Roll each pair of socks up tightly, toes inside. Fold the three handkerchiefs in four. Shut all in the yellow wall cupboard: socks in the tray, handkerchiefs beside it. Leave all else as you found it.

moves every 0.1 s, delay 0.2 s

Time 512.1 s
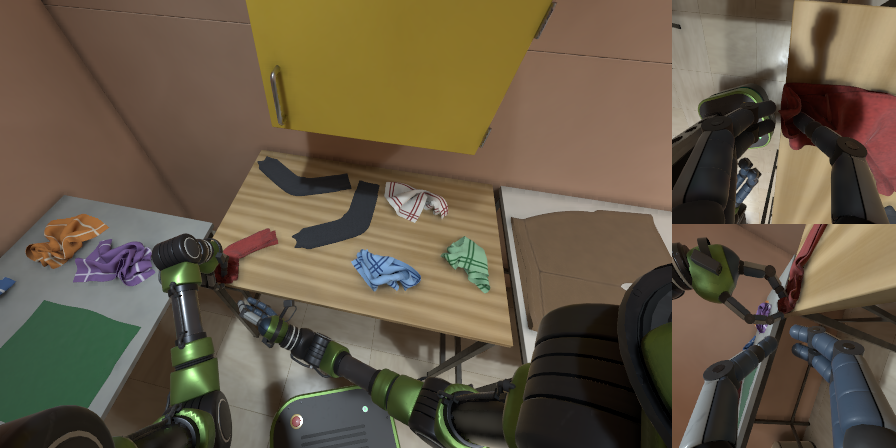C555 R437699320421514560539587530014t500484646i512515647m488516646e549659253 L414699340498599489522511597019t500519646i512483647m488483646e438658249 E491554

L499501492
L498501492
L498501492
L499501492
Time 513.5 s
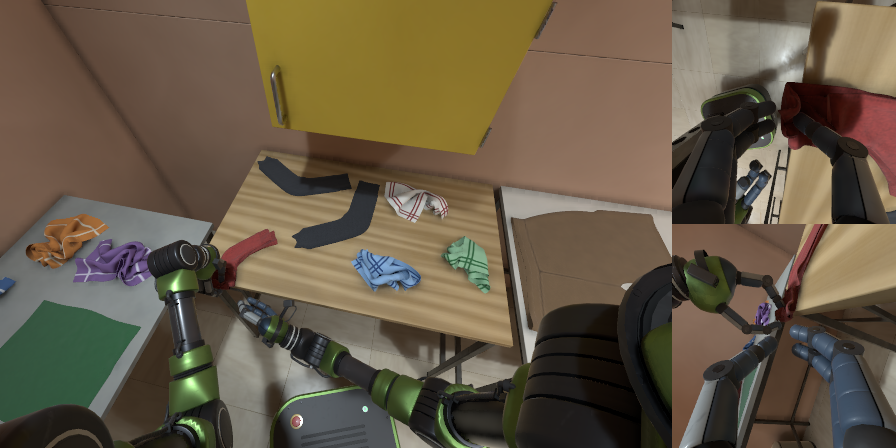C555 R437699320421514560539587530014t500484646i512515647m488516646e549659253 L413700336498599489522511597019t500518645i512483647m488483646e439658245 E491554

L499502494513500497500t500507500i500496500m500497500
L499502494514499497500t500508500i500496500m500496500
L499502495514499497500t500508500i500496500m500496500
L499502494514499498500t500508500i500496500m500495500
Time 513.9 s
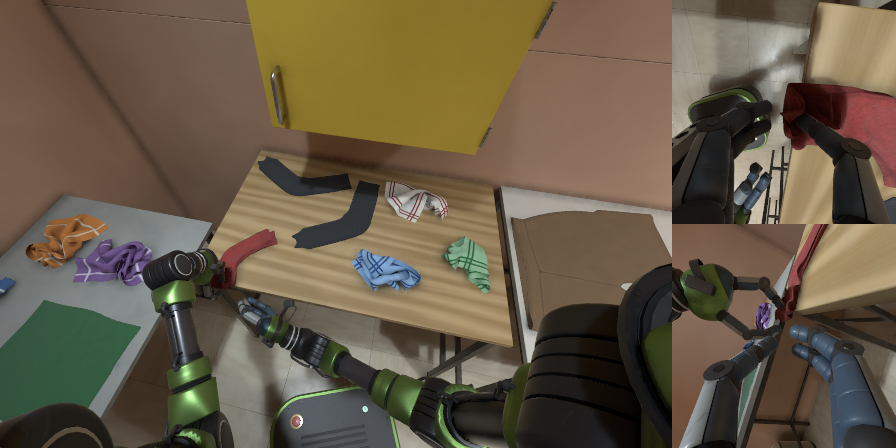C555 R437699320421514560539587530014t500484646i512515647m488516646e549659253 L413700335500600500522500598027t500523645i512478647m488479647e441659239 E491554

L499502494514500498500m500497500
L500504495517500497500
L500505496519501496500t500503500i500497500m500497500
L500506497521500495500
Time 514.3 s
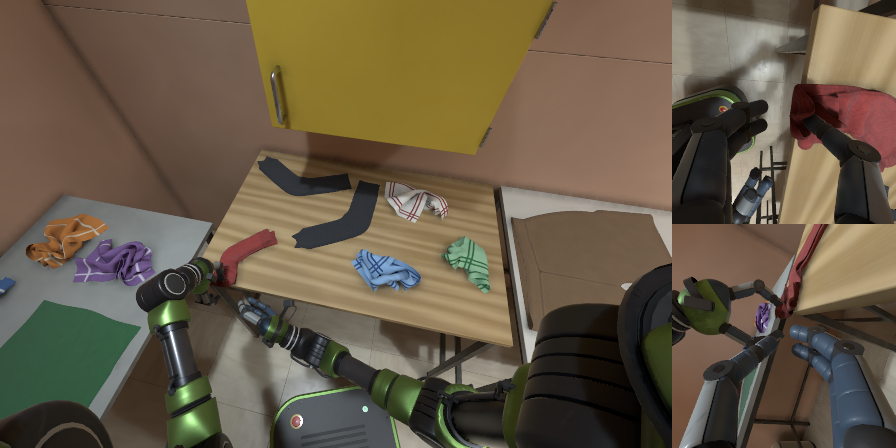C555 R437699320421514560539587530014t500484646i512515647m488516646e549659253 L413701334503599515521484597041t500532645i512474647m488474647e445659231 E491554

L500506497522500495500t500501500m500498500
L500507498522500496500t500498500
L500507498522500496500t500498500i500498500m500498500
L500507498522500496500
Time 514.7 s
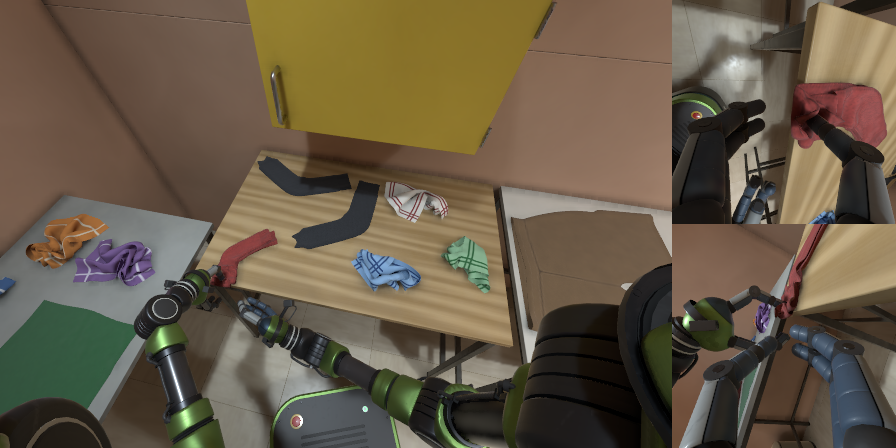C555 R437699320421514560539587530014t500484646i512515647m488516646e549659253 L413703334509593537520462590046t500534645i512472647m488471647e450658223 E491554

L500507498522499495500
L500507498522499495500
L500507498521499496500t500499500
L500505498516500497500
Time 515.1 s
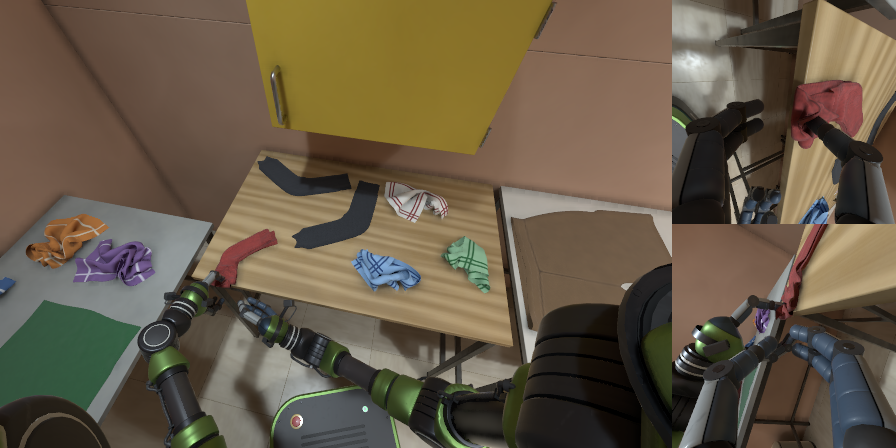C555 R437699320421514560539587530014t500484646i512515647m488516646e549659253 L413705334513580558518440578046t500533645i512470647m488470647e455657220 E491554

hold
hold
Lt500498500
hold
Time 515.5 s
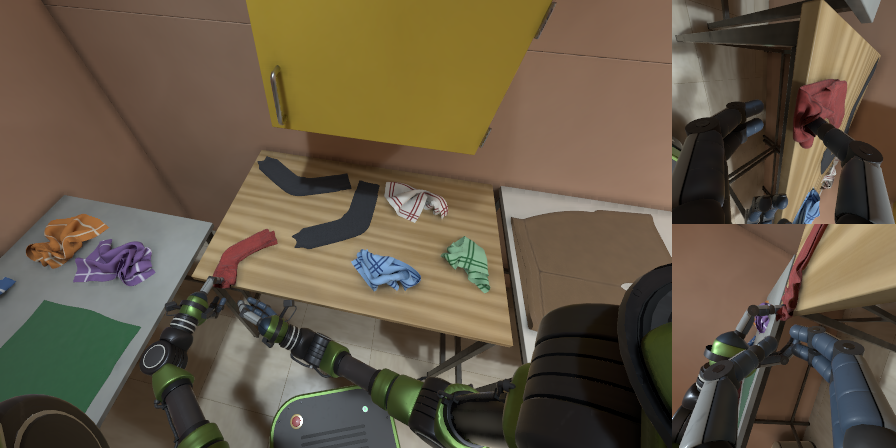C555 R437699320421514560539587530014t500484646i512515647m488516646e549659253 L413706334516567573514425565046t500533645i512470647m488469647e456657220 E491554

hold
L501499500504500499500i500502500m500501500
L501500500508500498500t500494499i500505499m500504499
L501500501512500498500t500499500i500501500m500501500
L500500501513500498500t500495499i500504499m500504499
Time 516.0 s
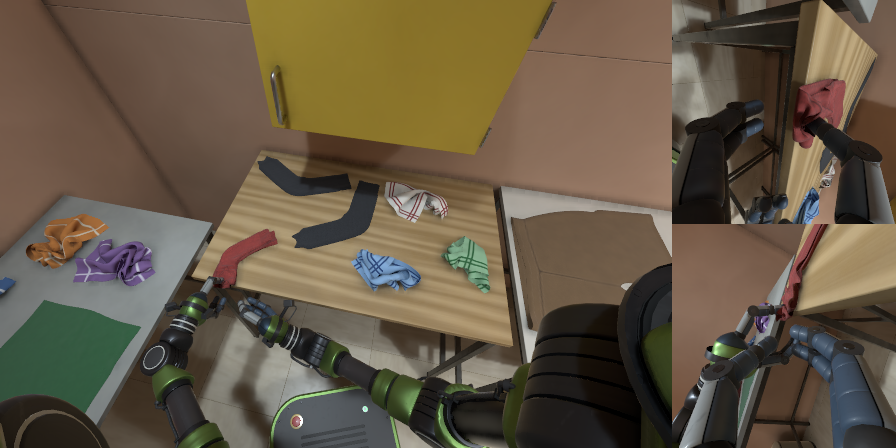C555 R437699320421514560539587530014t500484646i512515647m488516646e549659253 L413706334516565574514424564046t500532645i512470647m488470647e456657220 E491554

L501499501513500497500t500497500i500503500m500502500
L500499501513500497500t500496500i500505500m500504500
L500499502514499497500t500496501m500504501
L500500502514499497500t500496500i500504500
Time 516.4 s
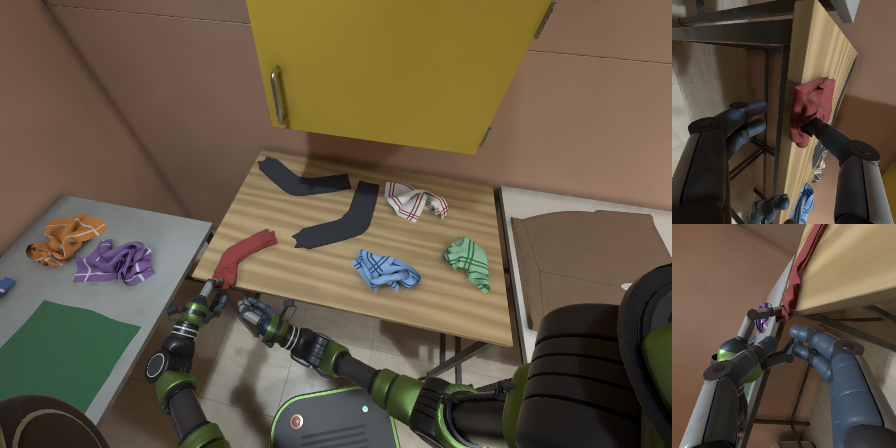C555 R437699320421514560539587530014t500484646i512515647m488516646e549659253 L413706334518554582512416553038t500528645i512474646m488473646e456657221 E491554

L501500501513500497500t500495500i500504500m500504500
L501499501512500498500t500498500i500502500m500502500
L501497501506500499500t500494498i500504499m500505499
L501496501499500501500t500495500i500505500m500505500
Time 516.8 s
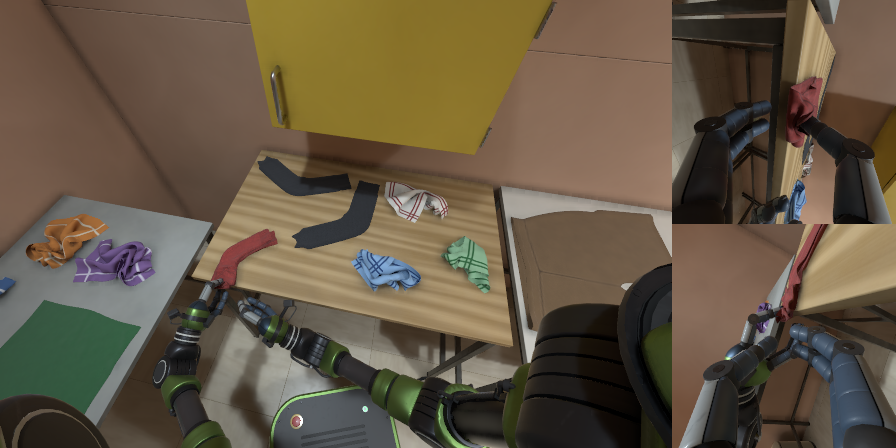C555 R437699320421514560539587530014t500484646i512515647m488516646e549659253 L413706335519540589508408539030t500524645i512478646m488477647e454658224 E491554

L501494501493500502500m500505500
L501493500490500502500t500497501i500504501m500504500
L501493500490500502500t500496500i500504500m500505500
L501493500490500502500t500499500i500501500m500501500
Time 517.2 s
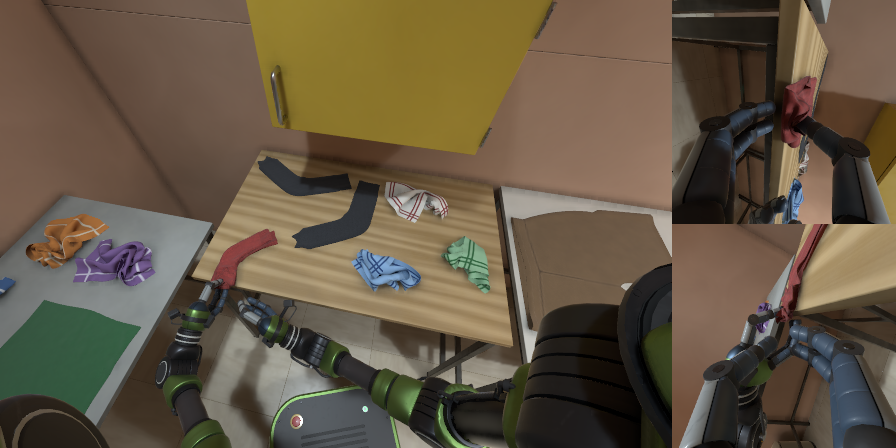C555 R437699320421514560539587530014t500484646i512515647m488516646e549659253 L413705336519538590509408537020t500519645i512483646m488482647e453658224 E491554

L501493501490500502500t500495498i500504499m500504499
L501492502490500502500t500498500i500502500m500501500
L501492503491500502500t500494498i500505498m500505498
L501492503492500502500t500491496i500508497m500507497
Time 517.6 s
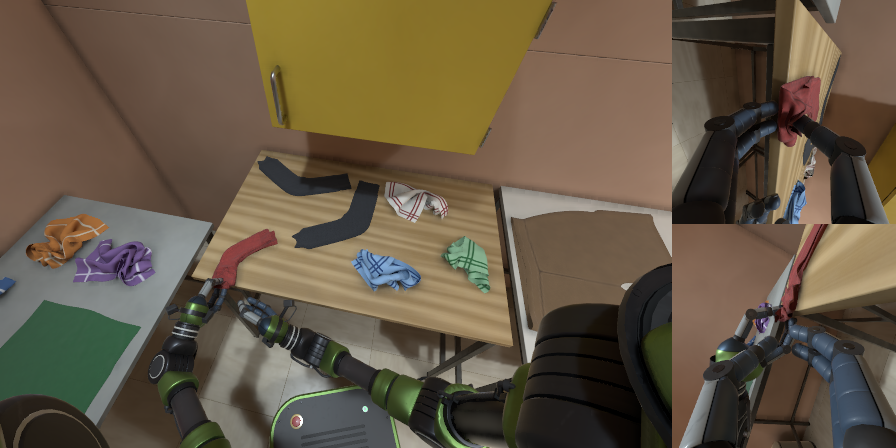C555 R437699320421514560539587530014t500484646i512515647m488516646e549659253 L413703336519549585511413548014t500516645i512486646m488485646e455657222 E491554

L501493502t500489496i500509497m500509497
L501494502500500500500
L501495502
L501496503504500499500t500494498i500506498m500505499
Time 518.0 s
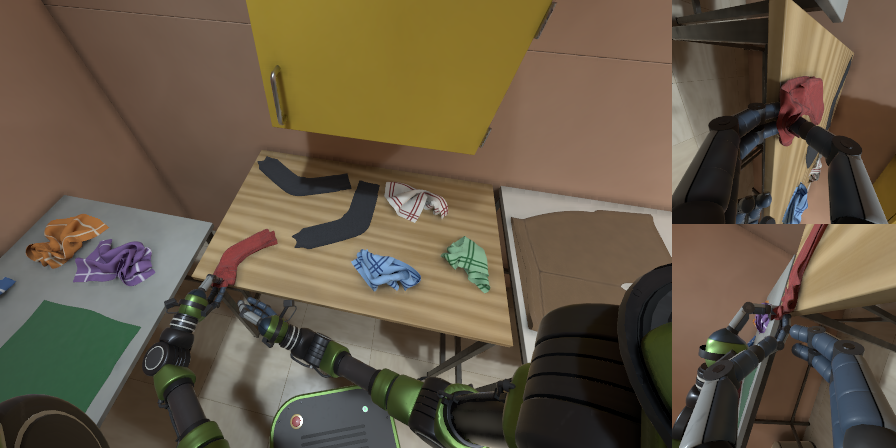C555 R437699320421514560539587530014t500484646i512515647m488516646e549659253 L414701337517557580513418556001t500509642i512492645m488491644e456657220 E491554

hold
hold
Lt500495499i500505499m500504499
Lt500494498i500506498
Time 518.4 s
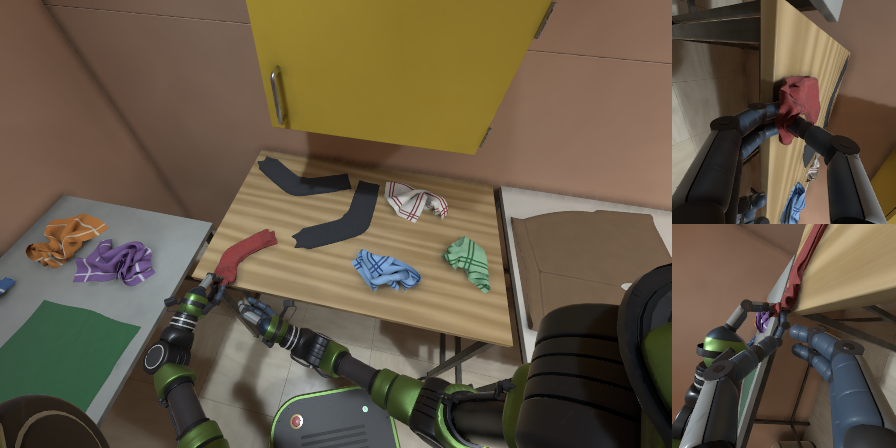C555 R437699320421514560539587530014t500484646i512515647m488516646e549659253 L414700338518555582512416554000t500509643i512492645m488492645e455657221 E491554

Lt500492497i500507498m500506498
Li500508497m500507497
Lt500491496
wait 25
L501496500496500501500
L501494500492500502500
L501491501489500503500
L502491501487499503500
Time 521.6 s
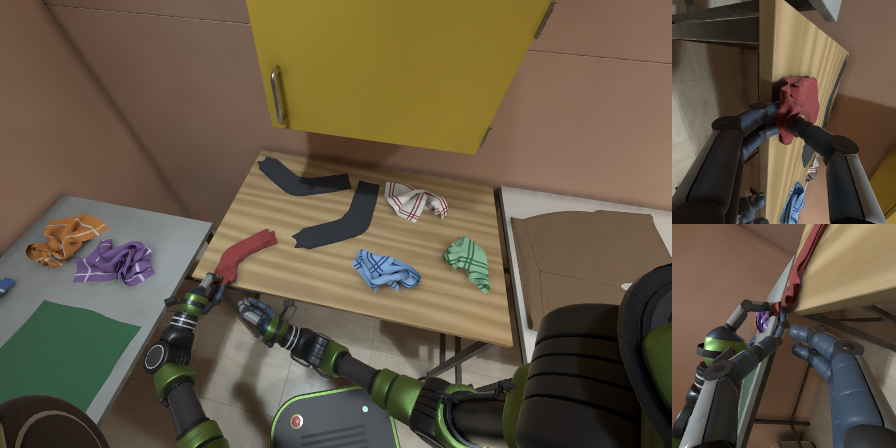C555 R437699320421514560539587530014t500484646i512515647m488516646e549659253 L414700338518555582512417554000t500508644i512492646m488492645e455657221 E491554

L502490502486499503500
L502491503485499503500
L501491503484500504500
L501492504483500504500
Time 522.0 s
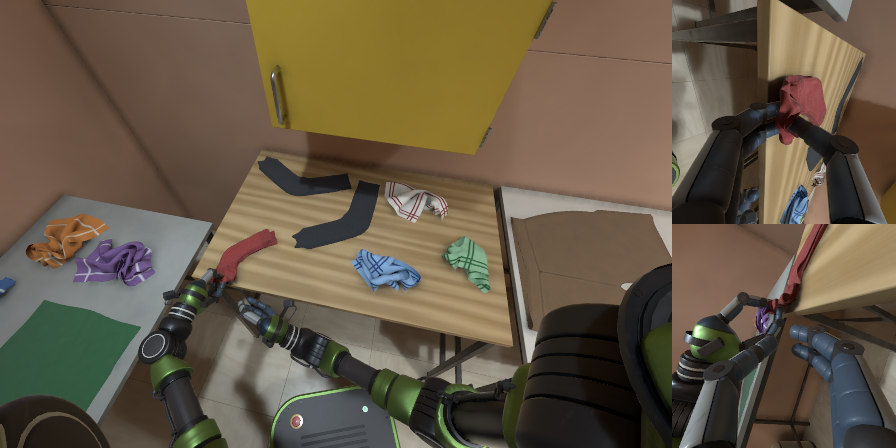C555 R437699320421514560539587530014t500484646i512515647m488516646e549659253 L414697339516566573514425565000t500508644i512492646m488492645e455657219 E491554

L501492505482500504500
L501493505482500504500
L502494506482500504500
L501494506482500504500
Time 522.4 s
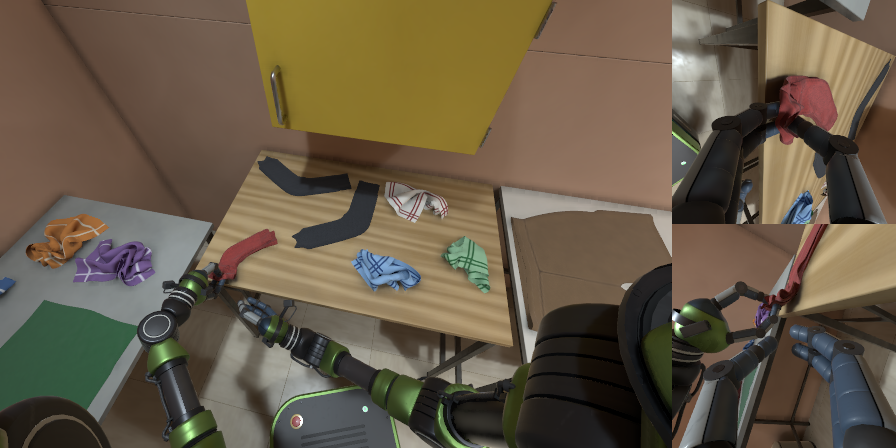C555 R437699320421514560539587530014t500484646i512515647m488516646e549659253 L414695340512580559517440578000t500508643i512492646m488492645e452658221 E491554

L502495506482499504500
L502495507482499504500
L502496507482500504500
L502496507481500504500
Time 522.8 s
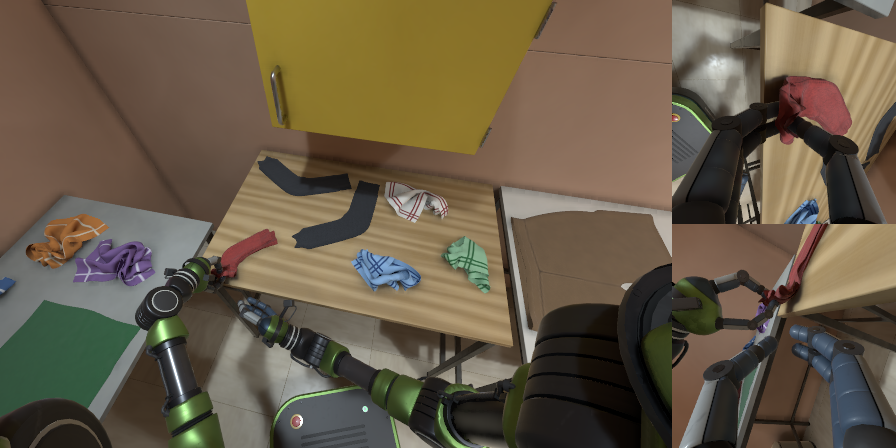C555 R437699320421514560539587530014t500484646i512515647m488516646e549659253 L415694342509591541519458588000t500508643i512492646m488492645e447659227 E491554

L502497507482500504500
L502496507482500504500
L502497507483500503500
L502497507483499503500
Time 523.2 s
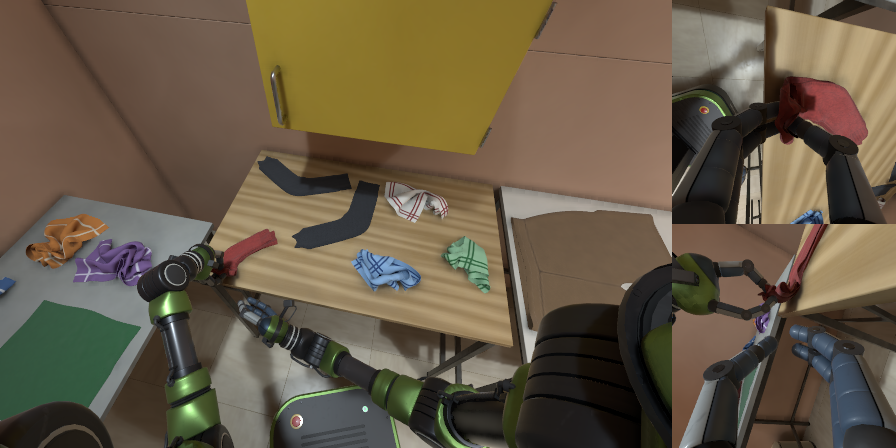C555 R437699320421514560539587530014t500484646i512515647m488516646e549659253 L415693344504598522521478595000t500507643i512492646m488492645e442659237 E491554

L502497507484499503500
L502498507485500503500
L502498506486500503500
L502499506488500503500
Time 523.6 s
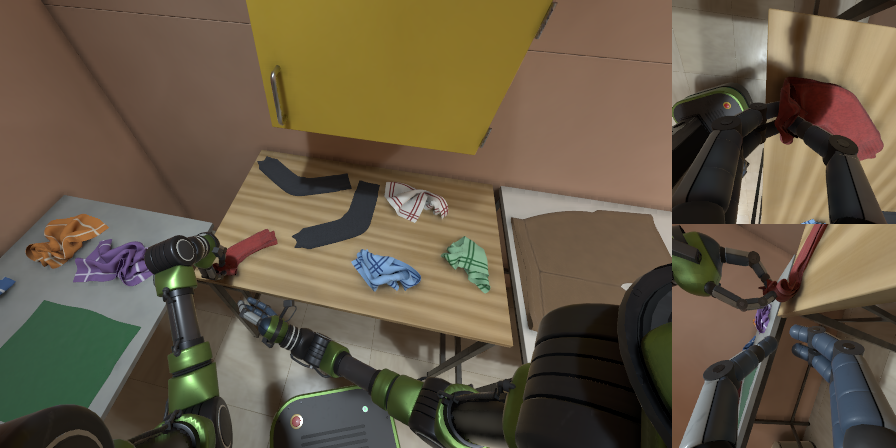C555 R437699320421514560539587530014t500484646i512515647m488516646e549659253 L416693346500600503521497598000t500507643i512492646m488492645e439658248 E491554

L502499504491500502500
hold
hold
hold
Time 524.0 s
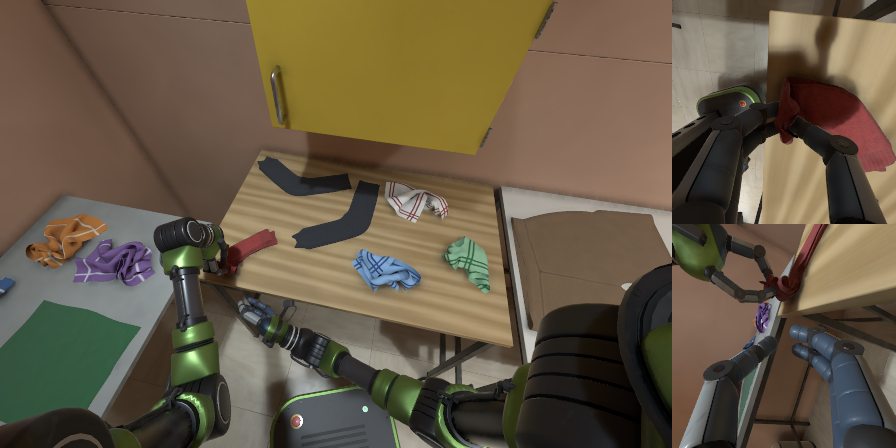C555 R437699320421514560539587530014t500484646i512515647m488516646e549659253 L416693347497599488520512597000t500507643i512492646m488492645e437656256 E491554

hold
L501499501496500501500
L501499503492500502500
L502500505488500503500
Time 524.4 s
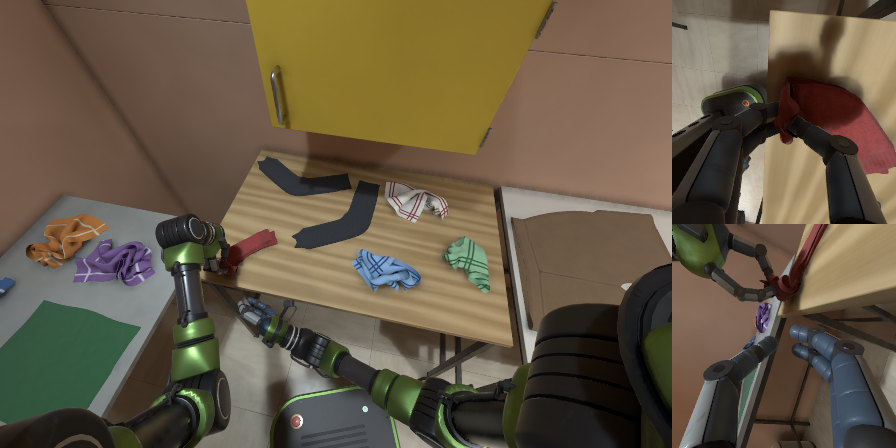C555 R437699320421514560539587530014t500484646i512515647m488516646e549659253 L416693348497599486520514597000t500507643i512492646m488492645e437656257 E491554

L502500507486500503500
L502501507485500503500
L502501508484500504500
L502501507483500504500
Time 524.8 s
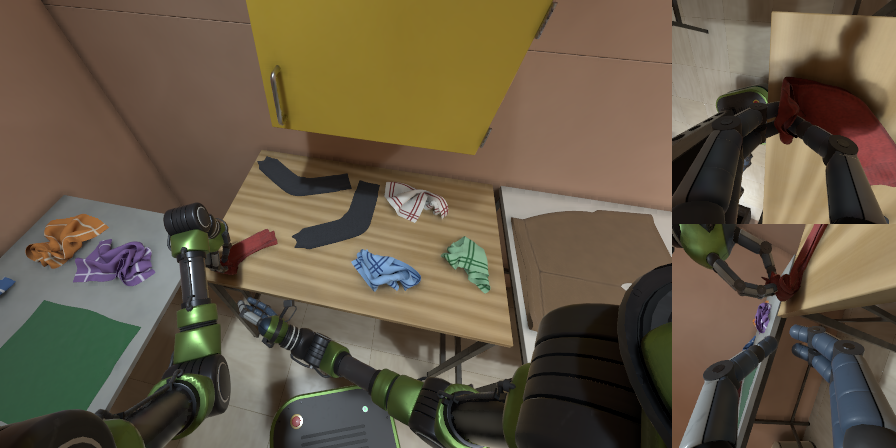C555 R437699320421514560539587530014t500484646i512515647m488516646e549659253 L416693349494596473520527594000t500507643i512492646m488492645e436654264 E491554

L503501508483500504500
L503501508483500504500
L503502508483500504500
L503503507483500504500
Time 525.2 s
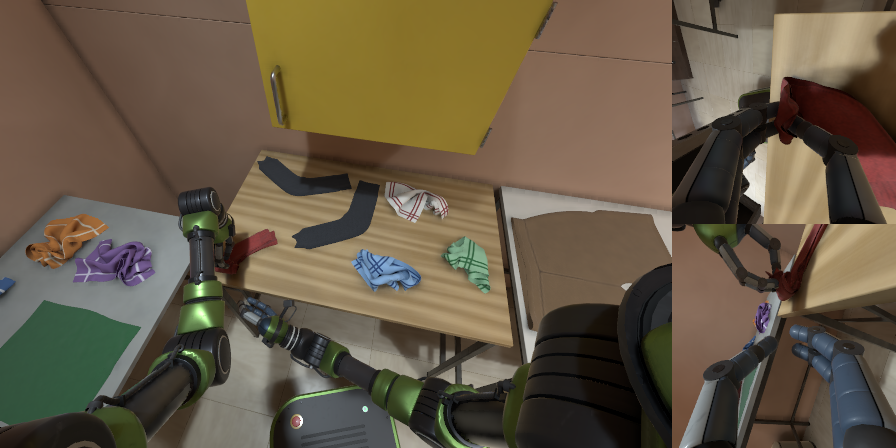C555 R437699320421514560539587530014t500484646i512515647m488516646e549659253 L417694351490589455518546587000t500507643i512492646m488492645e435649275 E491554

L502503507483500504500
L502503507484500503500
L502503507485500503500
L502503506486500503500
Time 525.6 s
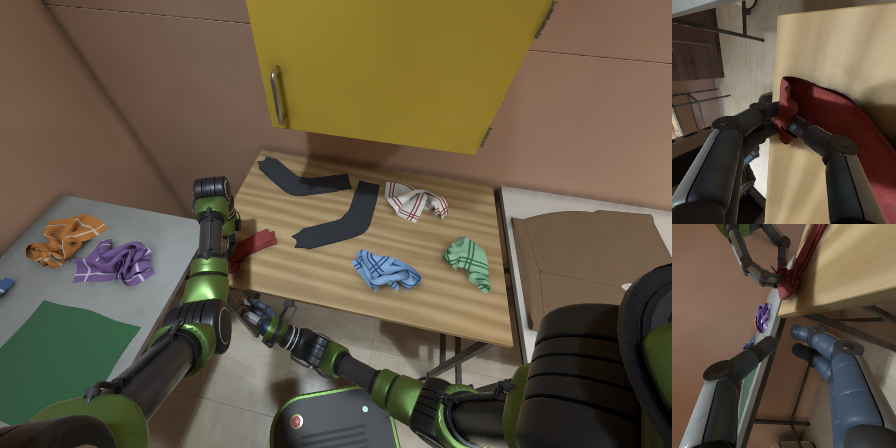C555 R437699320421514560539587530014t500484646i512515647m488516646e549659253 L417695354486578438516563576000t500507643i512492646m488492645e435642287 E491554

L502503505488500503500
L501502503492500502500
hold
hold
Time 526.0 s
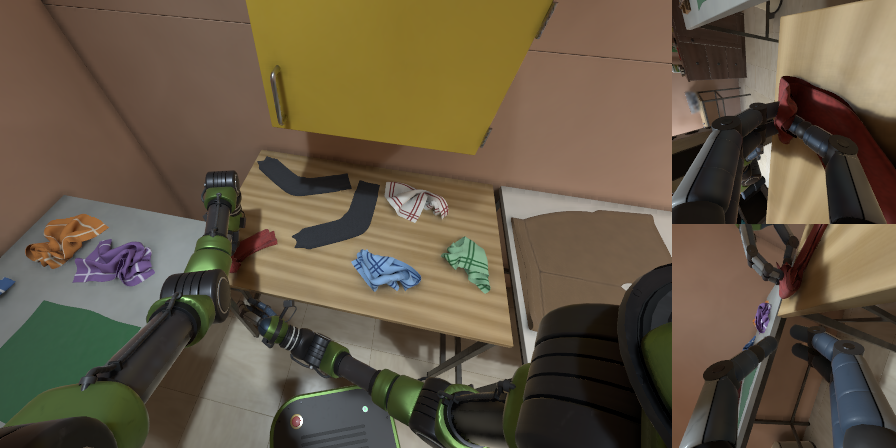C555 R437699320421514560539587530014t500484646i512515647m488516646e549659253 L418696355484566427513575565000t500507643i512492646m488492645e435633299 E491554

hold
hold
hold
L501498499507500498500
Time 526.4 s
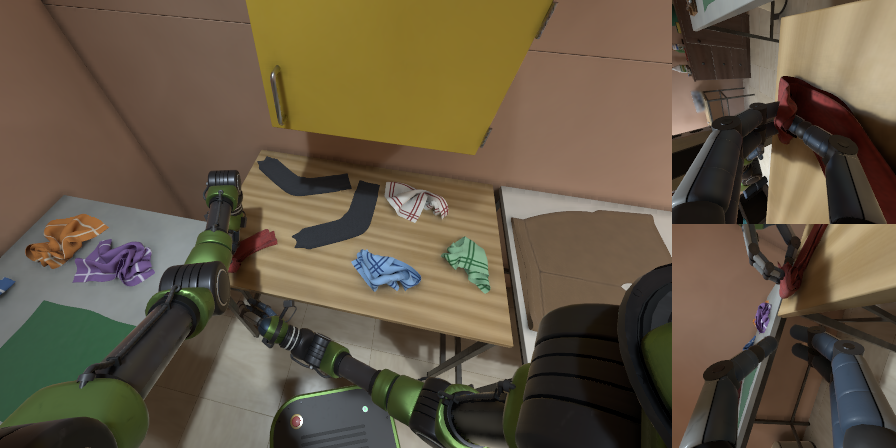C555 R437699320421514560539587530014t500484646i512515647m488516646e549659253 L418696356484565425513576563000t500507643i512492646m488492645e435630302 E491554

L501497498515500497500
L501497497521500496500
L500496496523500495500t500494497
L500496497523500495500t500494498m500506498
L500497497523500495500t500495498i500507497
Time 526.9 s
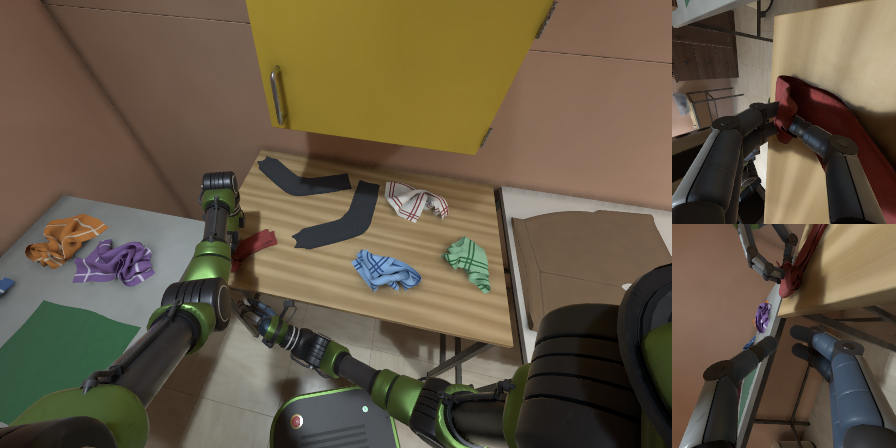C555 R437699320421514560539587530014t500484646i512515647m488516646e549659252 L418696356486574434515567572000t500507643i512492646m488492645e435637294 E491554

L500497498523501495500
L500497497523501495500t500495498
L500497498521500495500t500497499i500504498m500504499
L501498498519500496500t500502501i500500499m500499500
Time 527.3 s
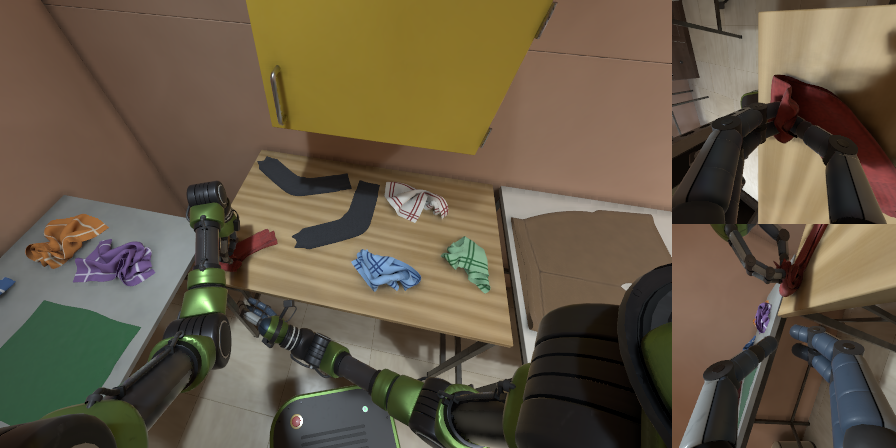C555 R437699320421514560539587530014t500484646i512515647m488516646e549659253 L418695356490589456519545587000t500507643i512492646m488492646e435647280 E491554

L500499498517500497500t500505502i500497500m500497501
L500499498516500497500t500507502i500494501m500494501
L500499499516500496500t500507502i500494501
L500499499516500496500t500504501i500497501
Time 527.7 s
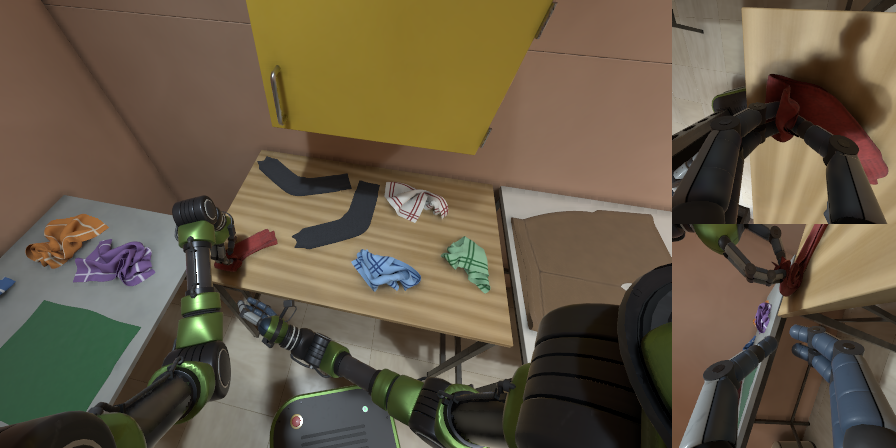C555 R437699320421514560539587530014t500484646i512515647m488516646e549659253 L418695356495597478521523595002t500510644i512491646m488491646e436652269 E491554

L500499498516500496500t500501500i500499500m500499500
L501499497517500497500
L500500497517500497500
L500500497517500497500
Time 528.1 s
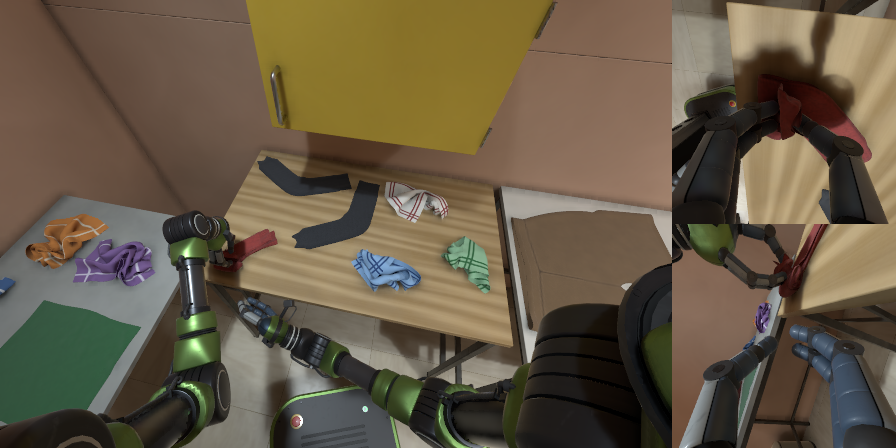C555 R437699320421514560539587530014t500484646i512515647m488516646e549659253 L418695357499600496521504598012t500515646i512486647m488486647e436655260 E491554

L500500497517500496500
L500500497517500496500
L500500496517500496500
L500500497516500497500
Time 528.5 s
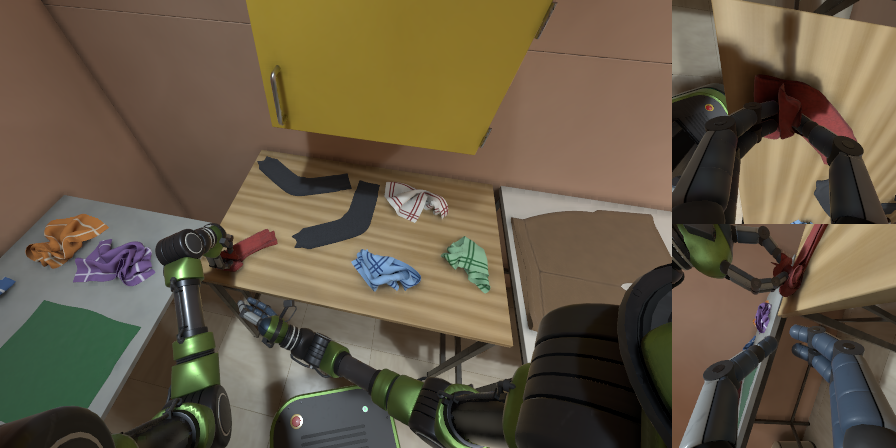C555 R437699320421514560539587530014t500484646i512515647m488516646e549659253 L418695356503599515521484596012t500515645i512486647m488486647e438658250 E491554

L500500497512500498500
hold
hold
hold
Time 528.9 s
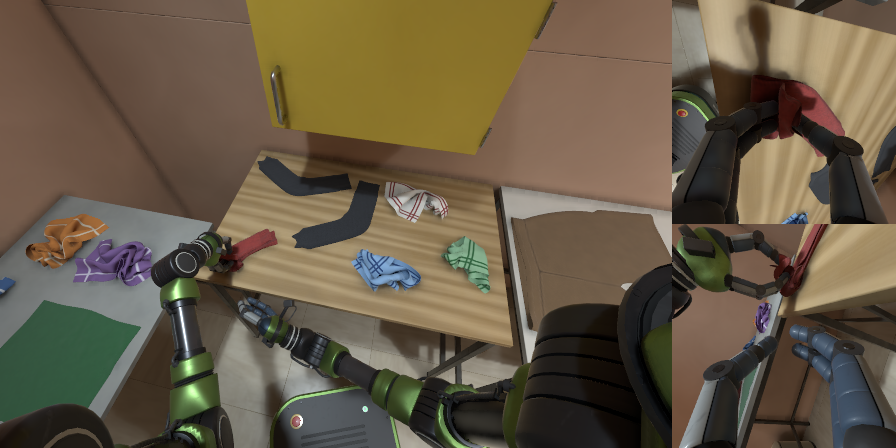C555 R437699320421514560539587530014t500484646i512515647m488516646e549659253 L418695356507594532520467592012t500515645i512486647m488486647e441659241 E491554

hold
L501500501497500500500t500502500i500498500m500498500
L502500502494500501500t500504500i500497500m500497500
L502500503491500502500t500503500i500497500m500497500
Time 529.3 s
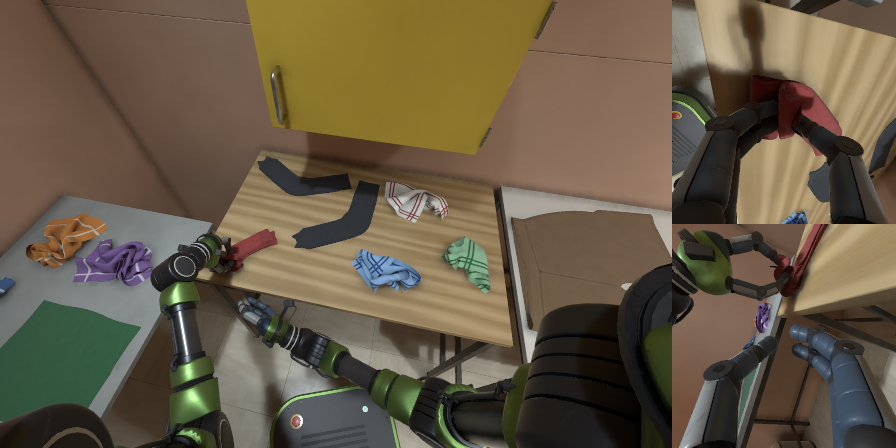C555 R437699320421514560539587530014t500484646i512515647m488516646e549659253 L418695356508594534520465591012t500515645i512486647m488486647e441659240 E491554

L501500503490500503500t500504500i500496500m500496500
L501499503490500502500
L502499503490500502500t500504500i500496500m500496500
L501499503492499502500m500496500
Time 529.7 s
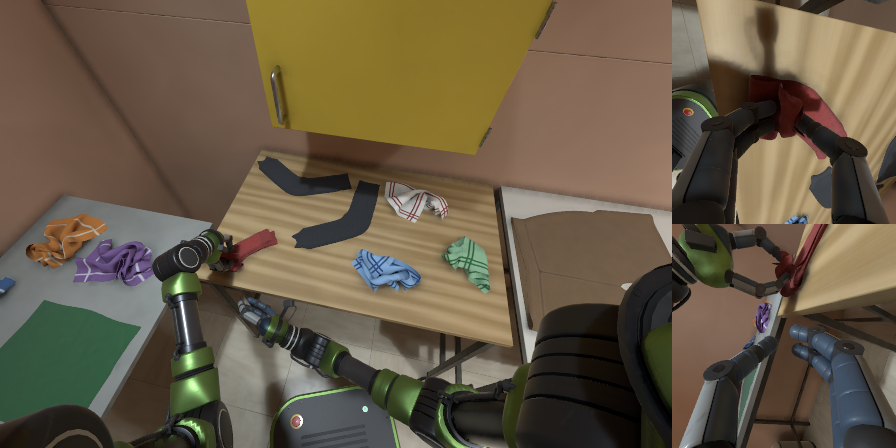C555 R437699320421514560539587530014t500484646i512515647m488516646e549659253 L418696357506597525521474594020t500519645i512482647m488483647e440659245 E491554

L501499503t500503500i500496500m500496500
L501500503497500501500t500503500i500496500m500496500
L502500502t500504500i500496500m500496500
L502499502498500500500t500504500i500496500m500496500
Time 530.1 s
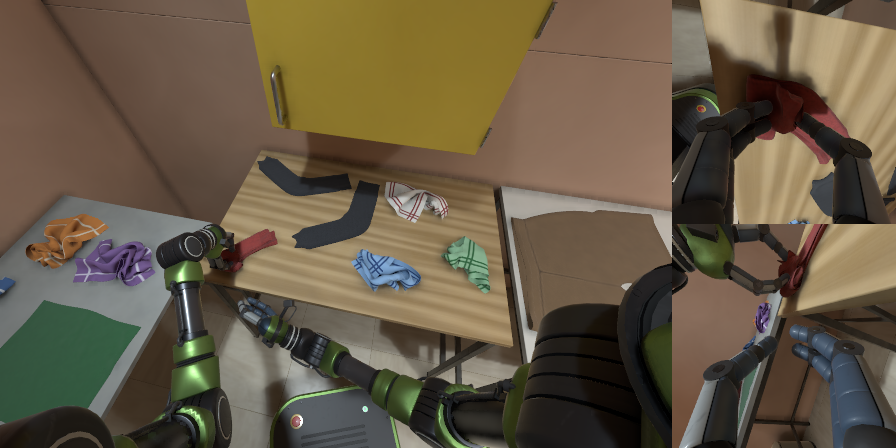C555 R437699320421514560539587530014t500484646i512515647m488516646e549659253 L418696358504598517521482596027t500523646i512479647m488479647e438658250 E491554

L501499503
L501499502
hold
hold
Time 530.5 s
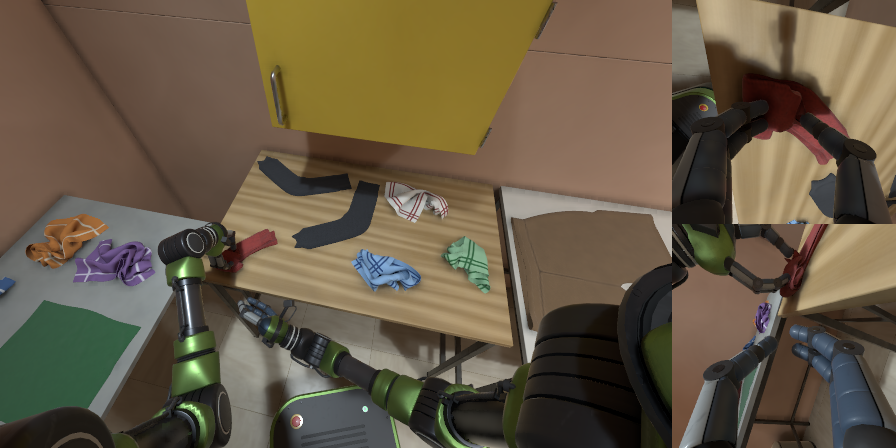C555 R437699320421514560539587530014t500484646i512515647m488516646e549659253 L419696359504599515521484597035t500527646i512475647m488475647e438657252 E491554

hold
L500500499503500500500
L500500498506500499500
L500501498509500499500
L500501497510500498500
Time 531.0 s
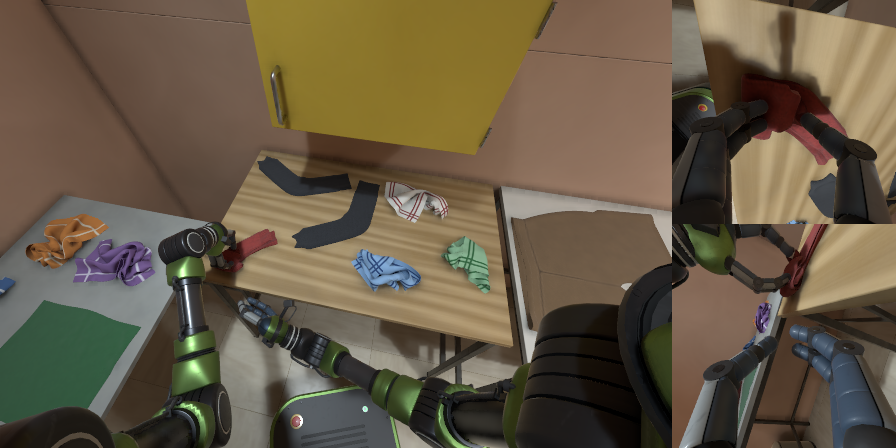C555 R437699320421514560539587530014t500484646i512515647m488516646e549659253 L419696359504599516521483596036t500527646i512474647m488474647e438657252 E491554

hold
hold
Lm500499500
hold
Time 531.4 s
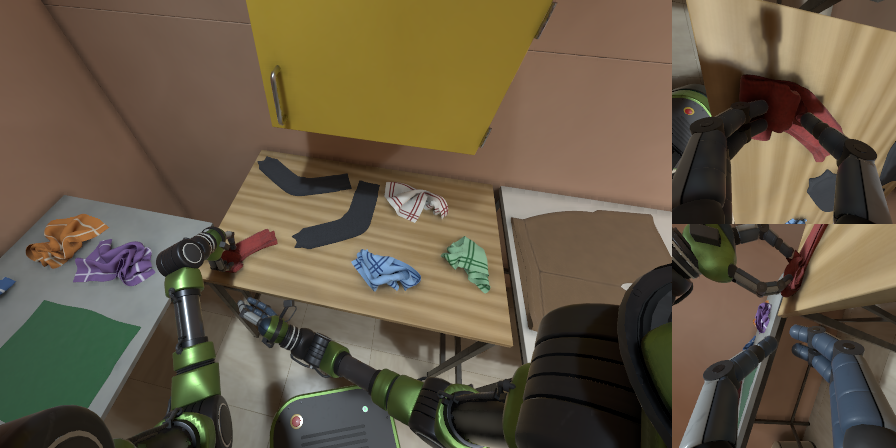C555 R437699320421514560539587530014t500484646i512515647m488516646e549659253 L418696359505597526520474594036t500527646i512474646m488474647e439658247 E491554

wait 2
Li500499500
L501501499
L501502500
L501503500
hold
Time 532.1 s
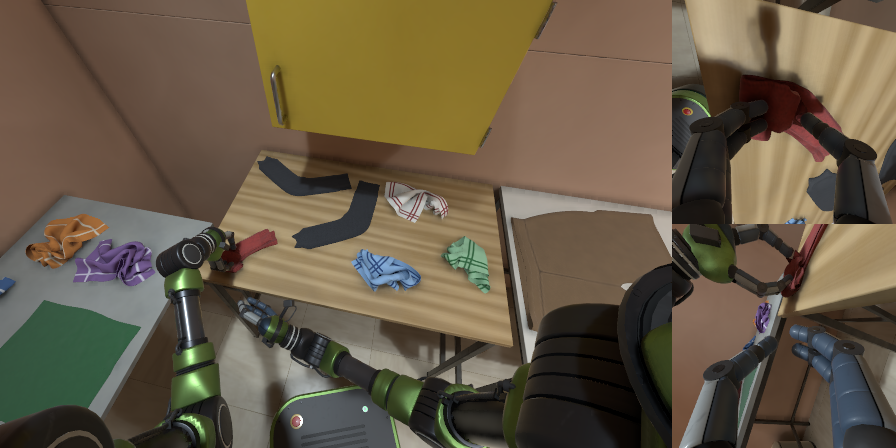C555 R437699320421514560539587530014t500484646i512515647m488516646e549659253 L418696359506596526520474594036t500527646i512474646m488474646e439658247 E491554

L500502499
hold
Li500499501
Lm500498501
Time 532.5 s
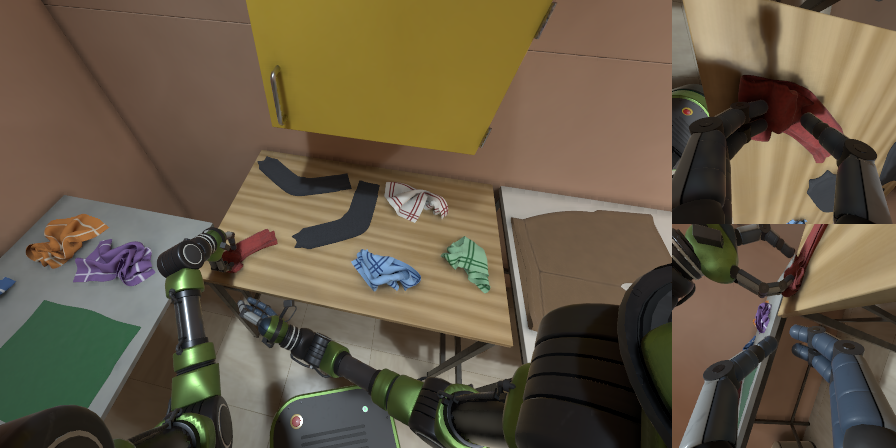C555 R437699320421514560539587530014t500484646i512515647m488516646e549659253 L418697359506596526520474594036t500527646i512474646m488474646e439658247 E491554

L501502499
hold
L500502496
L499501494i500498501
L499501492
L499502492m500497501
L499502491i500496501m500496501
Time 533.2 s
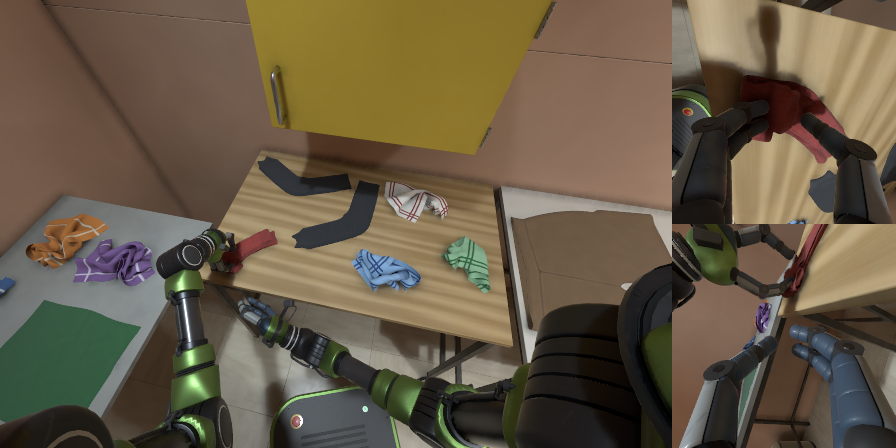C555 R437699320421514560539587530014t500484646i512515647m488516646e549659253 L418697358505596526520474594035t500527646i512476647m488475646e439658246 E491554

L499502491
L499502491m500495501
L499502491i500495501
L499502491
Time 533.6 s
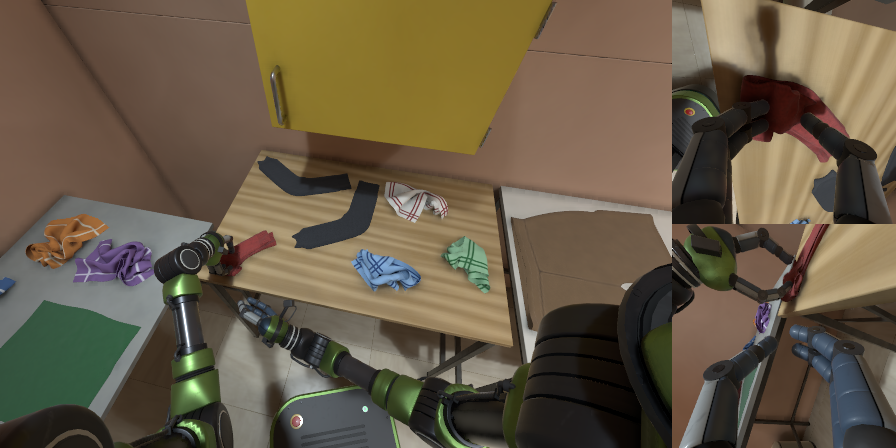C555 R437699320421514560539587530014t500484646i512515647m488516646e549659253 L418697356505596526520474594034t500527646i512476647m488476646e440659244 E491554

L499502491i500494501m500494501
L499502491
L499502491
L498502491m500494501
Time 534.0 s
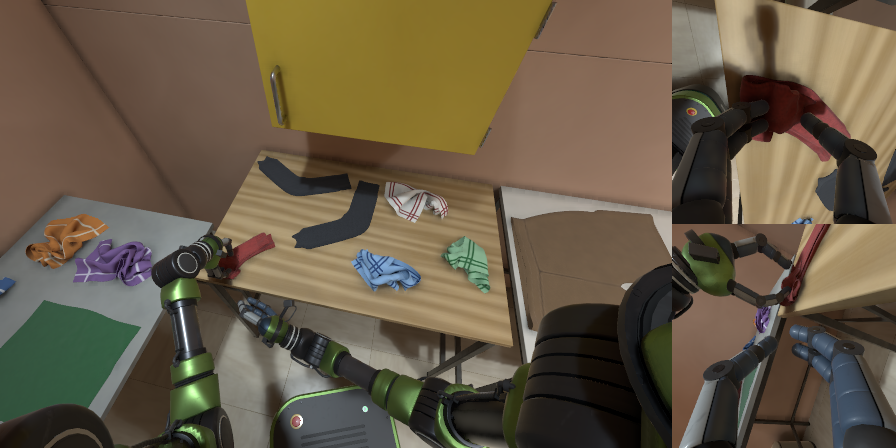C555 R437699320421514560539587530014t500484646i512515647m488516646e549659253 L417697353505596526520474594035t500527646i512475647m488475646e440659242 E491554

L498502491
L498502491i500495500
L499502492
Li500495501
